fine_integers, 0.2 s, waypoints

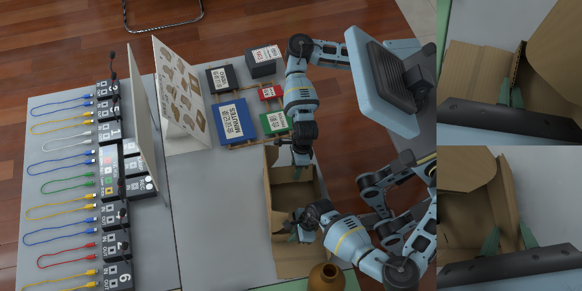R 480 -47 829, 20 17 -97, -9 -98 -19, 42. L 559 190 799, 41 -5 -91, -11 -99 0, 2. Base. Camera 773 825 2407, -2 -56 -83, -98 18 -10
48025,-4677,82880,-29436,1652,-2800,4158,55919,18950,79880,30438,-1721,6568,218,0,0,0

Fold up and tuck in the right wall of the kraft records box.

48026,-4822,81923,-29785,1741,-2671,4026,55741,18968,78807,30520,-1865,6127,0,18,-3,1
